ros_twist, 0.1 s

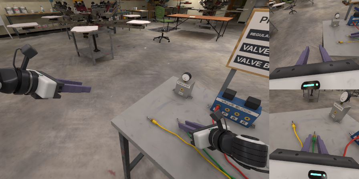R 527 -195 27, 75 29 -60, 36 -93 0, 26. L 536 241 210, 71 -41 -57, -50 -87 0, 45. Base. Camera 157 7 491, 80 6 -60, 7 -100 0

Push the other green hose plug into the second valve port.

right_twist: {linear: {x: 0.008, y: 0.001, z: -0.029}, angular: {x: 0.01, y: 0.02, z: 0.02}}
right_gripper: {position: 0.026}
left_twist: {linear: {x: 0.000, y: 0.000, z: 0.000}, angular: {x: 0.00, y: 0.00, z: 0.00}}
left_gripper: {position: 0.045}
cmd_vel: {linear: {x: 0.000, y: 0.000}, angular: {z: 0.00}}
